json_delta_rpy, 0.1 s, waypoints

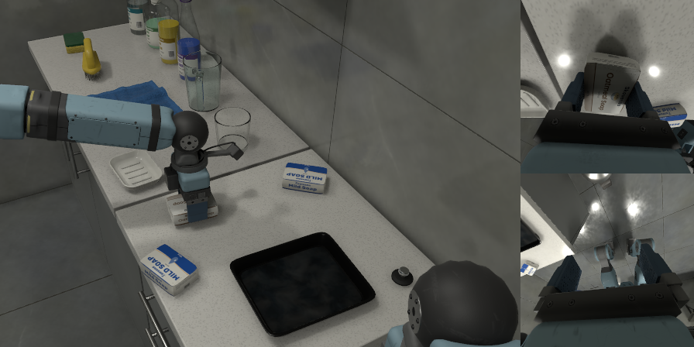R 581 67 260, 0 0 -100, 0 -100 0, 94. L 457 699 32, 0 0 -100, 11 -99 0, 63. Camera 360 -151 770, 21 76 -61, 97 -25 2

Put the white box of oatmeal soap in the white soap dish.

{"right": {"position": {"x": -0.2, "y": -0.4, "z": 0.2}}, "left": {"position": {"x": -7.2, "y": 11.7, "z": 41.0}, "rotation": {"roll": 0.0, "pitch": 0.6, "yaw": -5.6}, "grip": 0.65}}
